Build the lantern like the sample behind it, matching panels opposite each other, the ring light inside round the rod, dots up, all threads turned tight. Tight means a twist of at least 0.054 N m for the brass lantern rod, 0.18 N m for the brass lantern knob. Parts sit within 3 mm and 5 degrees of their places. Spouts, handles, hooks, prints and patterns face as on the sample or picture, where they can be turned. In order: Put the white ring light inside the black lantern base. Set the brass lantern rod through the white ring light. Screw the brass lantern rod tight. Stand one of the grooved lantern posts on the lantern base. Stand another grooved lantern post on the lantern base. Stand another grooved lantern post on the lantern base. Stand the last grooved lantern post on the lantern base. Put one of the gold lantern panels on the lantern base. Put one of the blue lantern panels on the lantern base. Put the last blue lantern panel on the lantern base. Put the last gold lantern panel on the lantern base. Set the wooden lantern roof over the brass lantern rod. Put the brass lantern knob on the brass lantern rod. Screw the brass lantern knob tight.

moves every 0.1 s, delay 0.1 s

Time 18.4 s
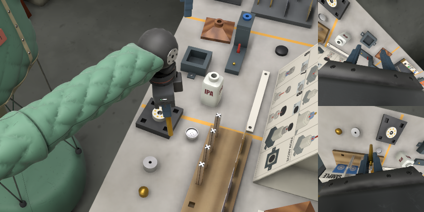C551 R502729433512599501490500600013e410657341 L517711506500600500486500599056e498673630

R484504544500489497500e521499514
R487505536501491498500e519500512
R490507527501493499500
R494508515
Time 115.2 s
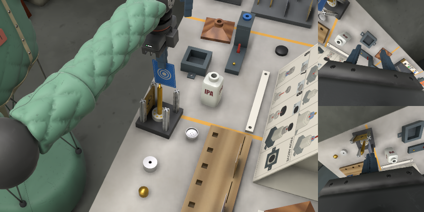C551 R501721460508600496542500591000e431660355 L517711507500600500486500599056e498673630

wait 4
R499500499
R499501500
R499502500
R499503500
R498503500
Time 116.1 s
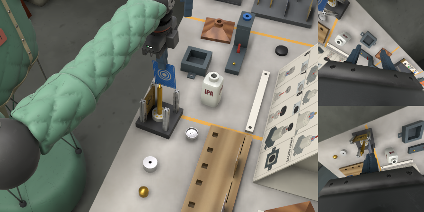C551 R501723460508600496542500591000e431661355 L517711507500600500486500599056e498673630

R497502500
R497501500
R498501500
R498501500
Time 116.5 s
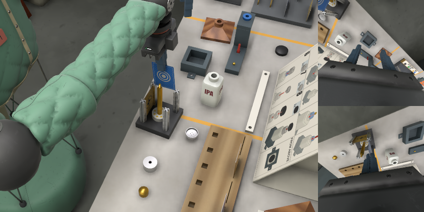C551 R501724461508600496542500591000e432662355 L517711507500600500486500599056e498673630

R499502499
R499501499
hold
hold
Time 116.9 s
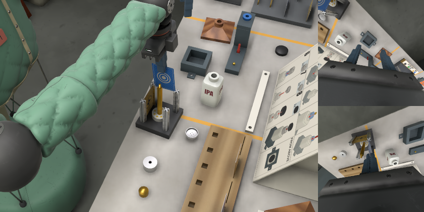C551 R501725460508600496542500591000e432662354 L517711506500600500486500599056e498673630

R500500499501500502500
R502502498502500504500
R503505497503500505500
R503509498503500506500
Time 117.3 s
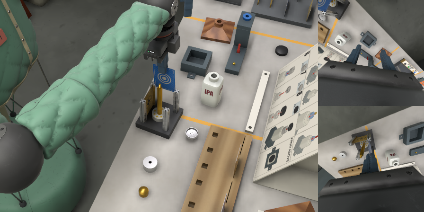C551 R502727460503600499542500591000e433665354 L517711507500600500486500599056e498673630

R501518499e508513501
R499527499e508515501
R498532499e508519499
R499532499e508520499
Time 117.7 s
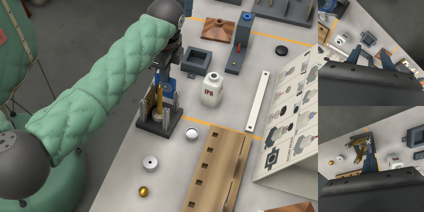C551 R502738460500600500542500591000e435670354 L517711507500600500486500599056e498673630

R499524500e507516500
R498515500e506512501
R498506499
hold
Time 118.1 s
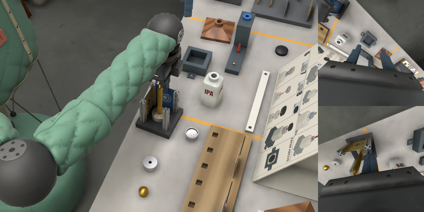C551 R502746460500600500542500591000e436674354 L517711506500600500486500599056e498674630

hold
hold
R499499500500500500517
hold
hold
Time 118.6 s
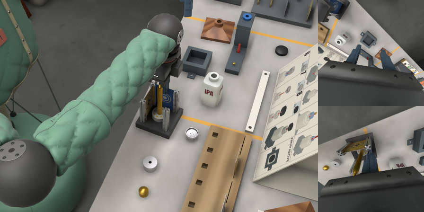C551 R502746460500600500542500591012e436674353 L517711506500600500486500599056e498674630

hold
hold
hold
R499493499
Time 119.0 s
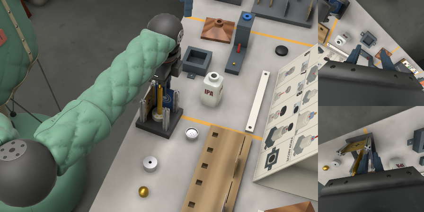C551 R502746460500600500542500591017e436674353 L517711507500600500486500599056e498674630

R499485499
R499472499
R499461499e497486503
R500455497500501500500e495482503
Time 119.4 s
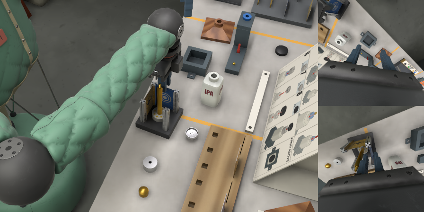C551 R502740460500600500542500591017e435671353 L517711506500600500486500599056e498674630

R502454492500504500500e493483501
R505467483500508500500e491491496
R508483475500512500500e491499493
R512497468500515500500e490505489
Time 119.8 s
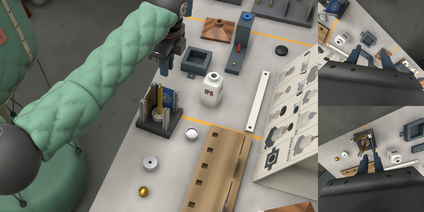C551 R504722455500600500550500587017e429663352 L517711507500600500486500599056e498673630

R513504464500517500500e490508488
R513507462500518500500e490509488
R513508463500518500500e492510489
R513508464500518499500e493510490
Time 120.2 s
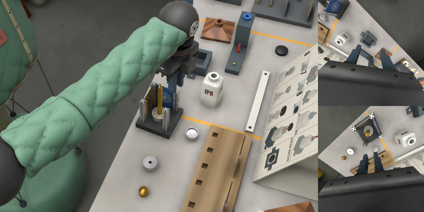C551 R510723441500600500568500573017e425665347 L517711506500600500486500599056e498674630

R514509462500519499500e493510491
R514508462500518500500e495510493
R514507463500518500500e496509494
R513507464500518499500
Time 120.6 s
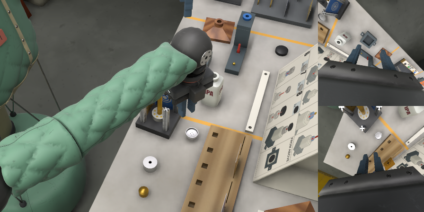C551 R516728425500600500586500552017e420668343 L517711506500600500486500599056e498674630

R513508464500518499500
R514508463499518500500
R514508463499518500500
R514508463500518500500e501507498
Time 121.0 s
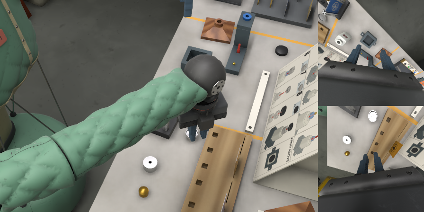C551 R524732406500600500597500523017e416672339 L517711506500600500486500599056e498674630

R513508464500518499500
R513507464500518499500
R513508463500518500500
R514508463499518500500
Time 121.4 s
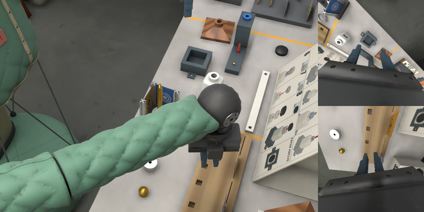C551 R530736390500600501600500495017e414674337 L517711506500600500486500599056e498674630

R514508465499517500500
R512509470500515500500e508507503
R508511477500512499500
R504514487499507499500
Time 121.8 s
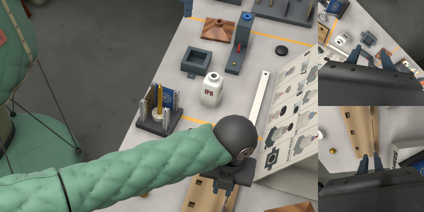C551 R536741376499600501596501471017e415676336 L517711506500600500486500599056e498674630

R501518496
R500517500
R499513501
R499506501
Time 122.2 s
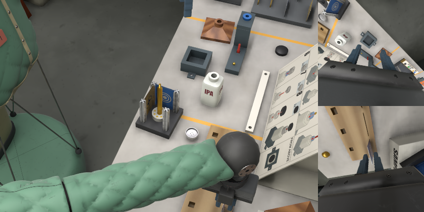C551 R537749373500600500594500467017e416680336 L517711506500600500486500599056e498674630

R499500501
hold
hold
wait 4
R499498501
